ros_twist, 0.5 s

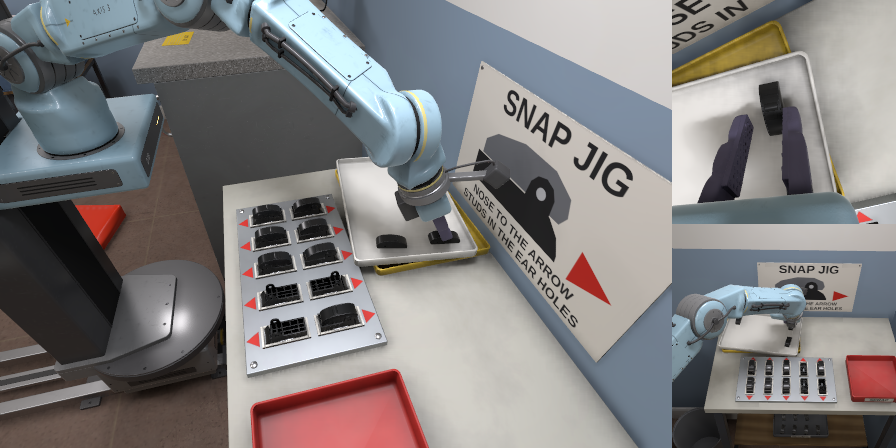R 677 -450 52, 43 -8 -90, -19 -98 0, 27. Camera 431 -810 442, 16 72 -68, 97 -23 -2

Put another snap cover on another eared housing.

twist: {linear: {x: 0.014, y: -0.001, z: -0.027}, angular: {x: 0.00, y: 0.00, z: 0.01}}
gripper: {position: 0.000}
